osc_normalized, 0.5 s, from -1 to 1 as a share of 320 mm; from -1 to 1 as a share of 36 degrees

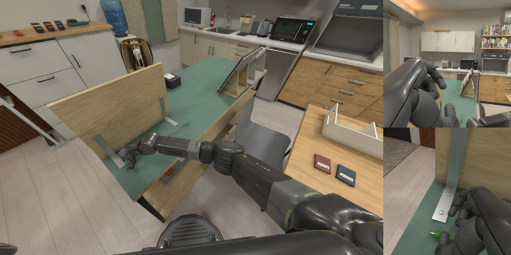R 394 284 24, -33 39 -86, 74 68 3, 16, tips 17 25 107, 17 68 108, 7 43 74, -10 41 64, -22 40 59. L 232 397 449, 24 -84 -49, -78 14 -61, 15, tips 17 -26 106, 17 -68 108, 6 -43 74, -10 -40 66, -22 -39 59. Base. Head -6 47. Camera 71 -3 605, 68 -7 -73, -10 -100 0

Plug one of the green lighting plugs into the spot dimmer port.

[-0.026, -0.153, 0.312, 0.152, -0.060, -0.150, 0.67, 0.000, 0.000, 0.000, 0.000, 0.000, 0.000, 0.000, 0.000, 0.000, 0.000, -0.004, 0.003, 0.000, 0.000, 0.000, 0.192, -0.208, -0.156, 0.076, 0.129, 0.231, 0.68, 0.000, 0.000, 0.000, 0.000, 0.000, 0.000, 0.000, 0.000, 0.000, 0.000, 0.000, 0.000, 0.000, 0.000, 0.000, 0.000, 0.000, 0.000, 0.000, 0.000]
